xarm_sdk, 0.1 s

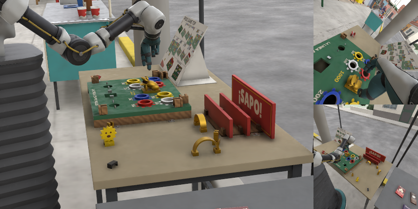R 571 -62 160, 0 0 -100, 28 96 0, 57, tips 15 11 125, 24 82 125, 7 83 125, -10 40 66, -22 39 60. Base. Camera -215 -1741 600, 42 85 -31, 89 -45 -4
arm.set_servo_cartesian([571.0, -62.0, 160.4, -179.7, 0.0, 163.7])
arm.set_gripper_position(501)
arm.move_thumb(14.5, 11.0, 124.6)
arm.move_index(23.6, 82.5, 125.2)
arm.move_middle(6.8, 82.8, 125.0)
arm.move_ring(-9.7, 40.3, 66.2)
arm.move_little(-21.6, 39.0, 59.6)
base.move(0.0, 0.0, 0.0)

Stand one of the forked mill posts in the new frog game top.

arm.set_servo_cartesian([571.0, -60.9, 160.2, -179.8, 0.0, 163.7])
arm.set_gripper_position(503)
arm.move_thumb(14.6, 11.1, 124.7)
arm.move_index(23.6, 82.8, 125.2)
arm.move_middle(6.8, 82.6, 125.0)
arm.move_ring(-9.8, 40.3, 66.3)
arm.move_little(-21.1, 39.1, 58.9)
base.move(0.0, -2.3, 0.0)
